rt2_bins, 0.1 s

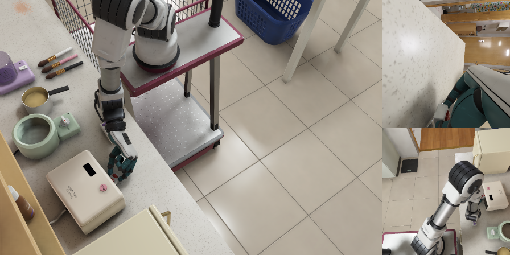R 601 -463 33, 34 -72 -61, 90 43 -1, 12, tips 15 28 124, 15 65 125, 6 45 63, -10 42 56. Camera 1115 -627 1121, -41 36 -84, 58 81 6

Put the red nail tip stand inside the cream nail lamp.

0 129 124 128 128 127 113 255 128 128 128 128 128 128 128 128 128 128 128 128
